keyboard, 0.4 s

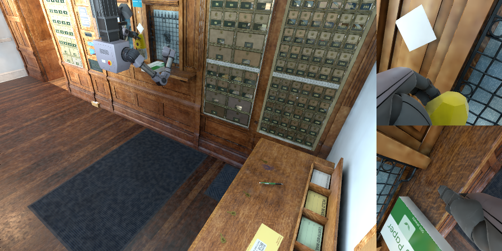R -273 641 2301, -64 22 74, 54 81 22, 26, tips 55 104 74, 30 140 101, 5 150 106, -20 145 98, -44 122 85. L -573 508 2672, 82 57 1, 1 0 -100, 45, tips 15 -21 124, 24 -82 125, 5 -81 125, -14 -79 122, -35 -79 109. Base. Camera 849, 1 55 83, 100 -1 0

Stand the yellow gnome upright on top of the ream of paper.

L> x15 ring 0 1 -1 B 0 -101 -0.1
